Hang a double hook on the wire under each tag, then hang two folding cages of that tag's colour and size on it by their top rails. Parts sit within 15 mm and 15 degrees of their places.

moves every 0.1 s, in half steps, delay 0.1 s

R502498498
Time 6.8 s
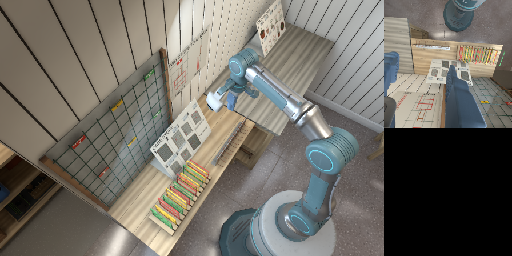C560 R549711399500600500426500433090e608659325

R503494496
R501486496e497488504
R501472496e497474504
R500458498e497460504
R502448498e497456504
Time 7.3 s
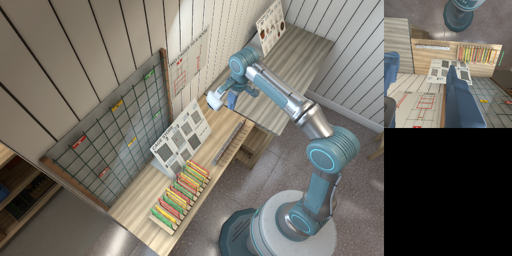C560 R549708399500600500426500432090e608654325

R502440498e495454505
R502442498e495456505
R500448498e497458506
R500452498e497458504
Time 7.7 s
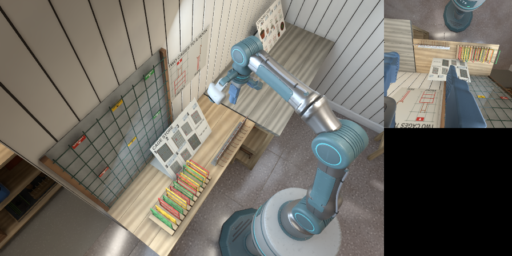C560 R549696399500600500426500432090e608645326

R500456498e497456504
R503452496e497456504
R503456496e497456504
R502452498e497456504
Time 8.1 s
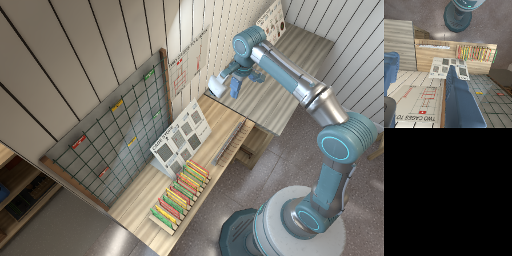C560 R549687399500600500426500432090e608636325

R502454498e497456504
R502452498e497456504
R501454496e497456504
R501452496e497456504
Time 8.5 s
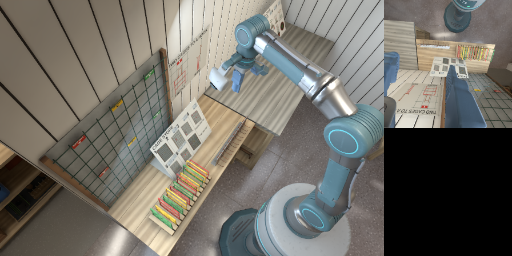C560 R549678399500600500426500432090e608626325

R501452496e497456504
R502458498e497456504
R502470498e498460502
R502486498
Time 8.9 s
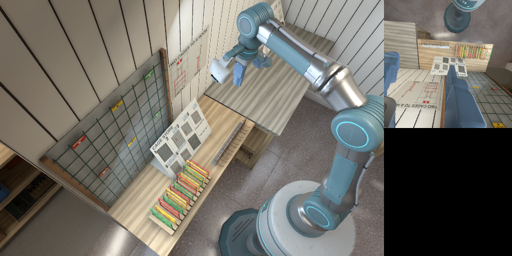C560 R549670399500600500426500432090e608617325

hold
hold
hold
hold
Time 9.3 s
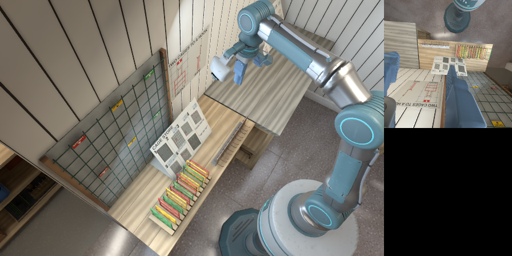C560 R549669399500600500426500432090e608617325

hold
B504504508
B511511525
B519519543
B524525556
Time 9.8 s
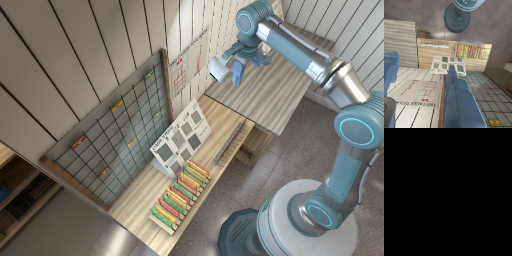C560 R543669396500600500429500429090e601617324

B526528561
B524525557
B518519543
B509510523
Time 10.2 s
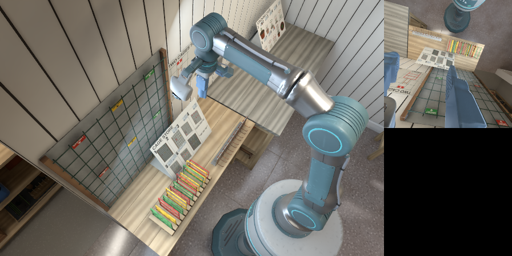C560 R511670379501600500441501419090e584616318

hold
hold
hold
hold
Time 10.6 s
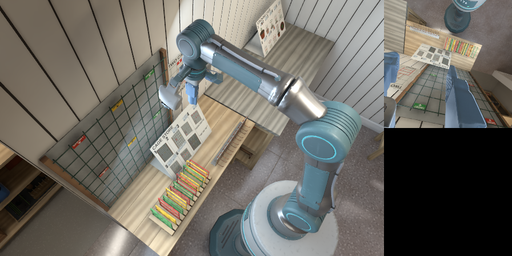C560 R509669376500600500443500418090e582616318

hold
hold
hold
hold
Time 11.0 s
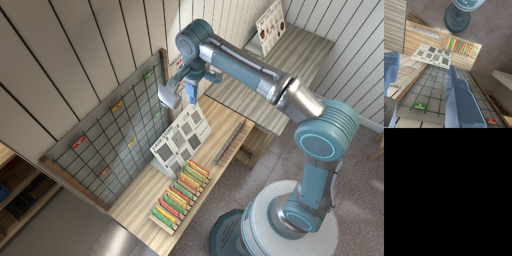C560 R508669376500600500443500418090e582616318

hold
hold
R492522499501508504500
R482550499502516509500
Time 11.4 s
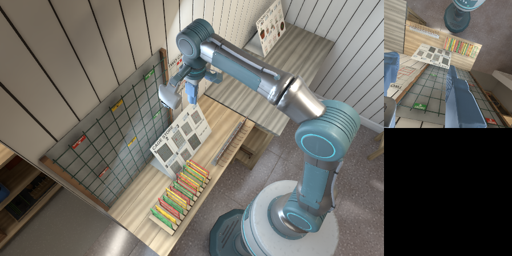C560 R508670377499600500442500419090e582616318

R470578498504526513500
R463592501505532517500
R461602501505534519500
R461602503504534521500
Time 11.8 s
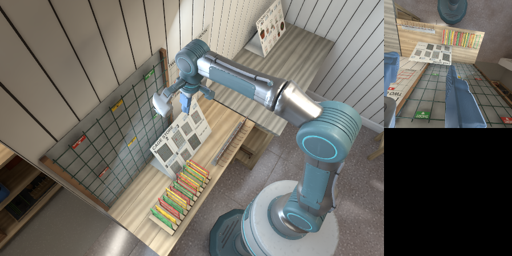C560 R501689377490599504427495432090e582616317

R461600501502536521500
R461600503502536521500
R461600501502536523500
R461600501502536523500
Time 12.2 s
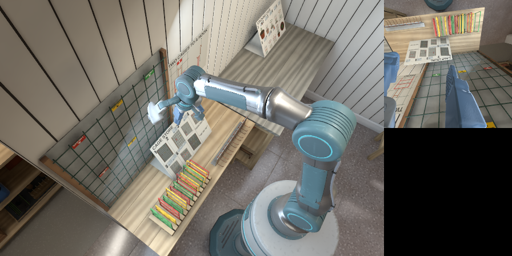C560 R492710378478597509414485452090e579617319

R461598501500536522500
R461598503500536520500
R461600503498536520500
R461600503498536522500
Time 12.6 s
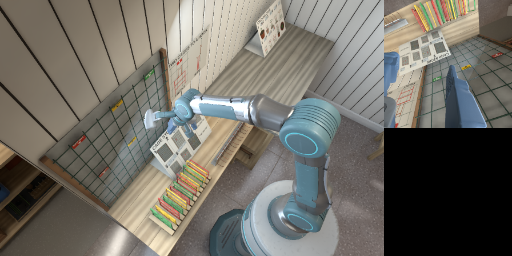C560 R484730379468594515407472475090e572621322

R461602503500536522500
R461604503502534523500
R461606503502532523500
R459604503500530524500
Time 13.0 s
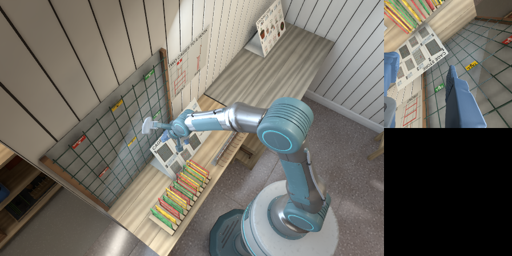C560 R475751379459588523409458497090e560628328

R460604505499530526500
R460606505501528527500
R459606503501528529500
R459604503498528530500
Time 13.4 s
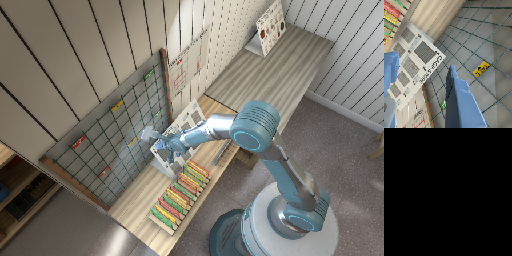C560 R467773380449580532419443515090e545641334

R461600503498528530500
R463598503498526532500
R465592504498524532500
R467584504498520530500
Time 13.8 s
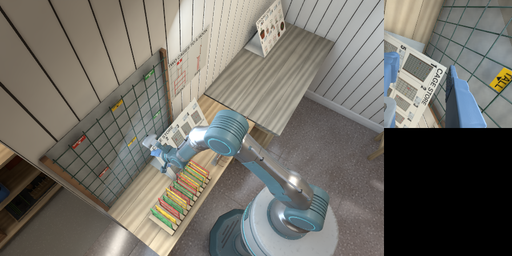C560 R459793381440569540437428530090e530660338

R473566503499516526500
R482546501500512520500
R492522501
R498506500501502504500
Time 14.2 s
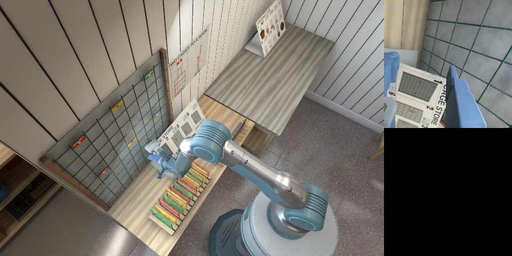C560 R454804382435561546450421535090e523674339

hold
hold
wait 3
R504496499
hold
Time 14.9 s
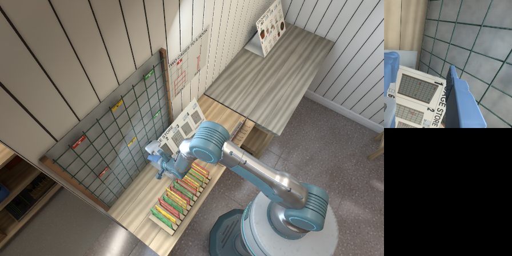C560 R454804382435561546450420535090e523674339

hold
hold
R497520504
R490542508
R488560510
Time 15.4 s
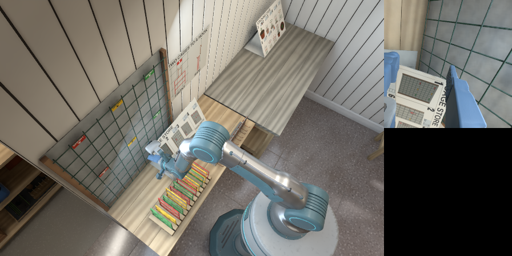C560 R454806382435561546450420535090e521678340

R488560512
R494556513
R499544518
R510524524
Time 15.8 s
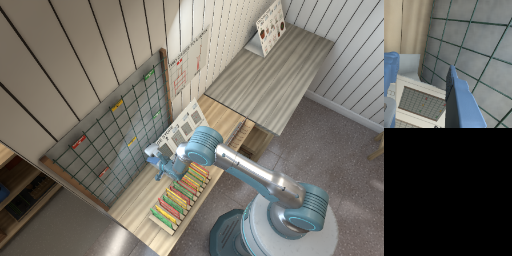C560 R451819385435561546450420535090e519690342

R521508530
R535498543
R543496553
R550496562
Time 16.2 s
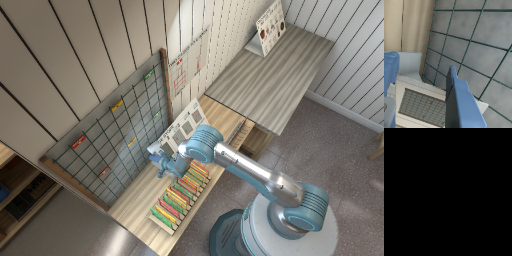C560 R455821392435561546450420535090e522691349

R549496564
R549498564
R549498564498498500500
R550498562
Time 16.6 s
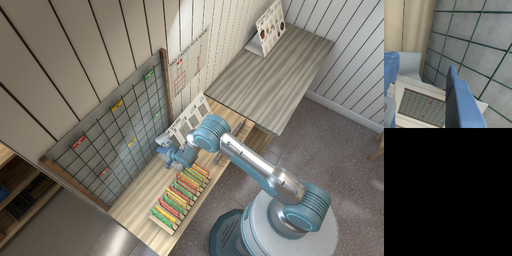C560 R465821405435561546450420535090e529691360

R549496564
R550496562
R549496564
R550498562
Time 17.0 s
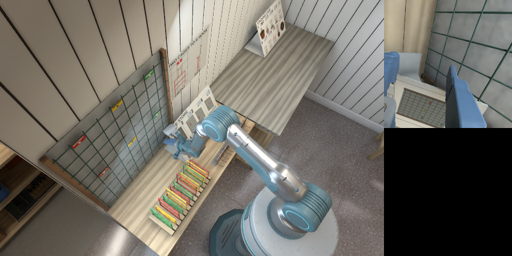C560 R474821418435561545450421535090e538691369

R548498560
R542498550
R533498541
R518498524
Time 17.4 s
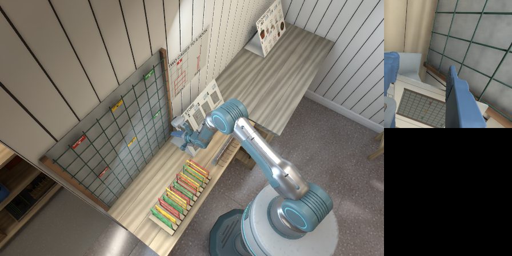C560 R483821430435561545450421535090e546692376

R507496507
R500496498
hold
hold
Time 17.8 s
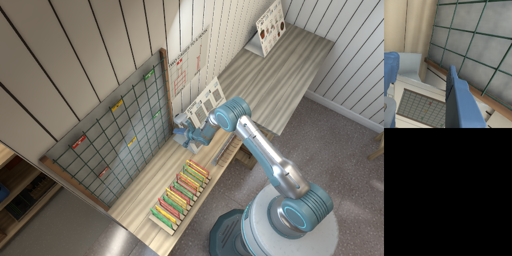C560 R485821432435561545450421535090e547692377

hold
hold
R499496496
R499496494
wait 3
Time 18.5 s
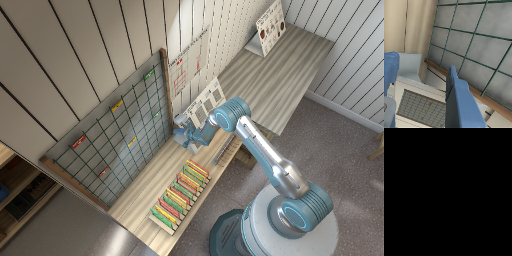C560 R485821431435561545450421535090e546692377

R515484484
R532468469
R549454454
R558452450502498500460
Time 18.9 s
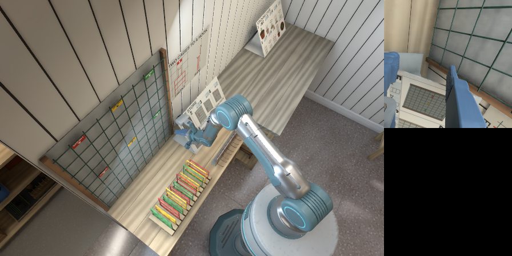C560 R490816426435561545450421535090e548685376

R570460460507494497500
R581472478514488492500
R589490502521484488500
R590502519525480484500
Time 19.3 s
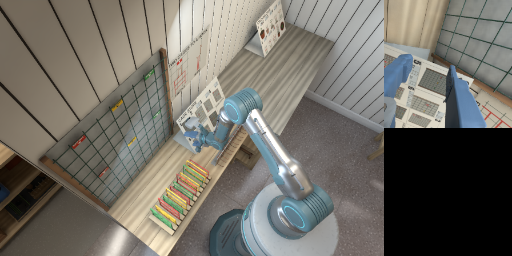C560 R506810422434560546444421524050e556678379

R591512527526478482500
R588510529525478484500
R588510529527478485500
R589510527527478485500
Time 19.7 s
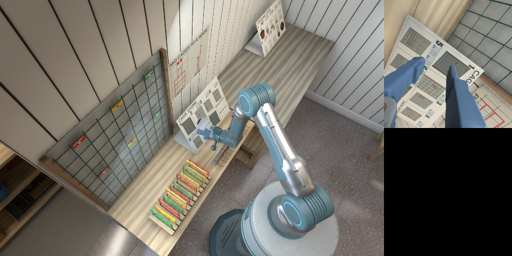C560 R524813428434559547434425500050e571681387

R589510527528478483500
R588508529528478483500
R588508529528478483500
R589510527525480484500
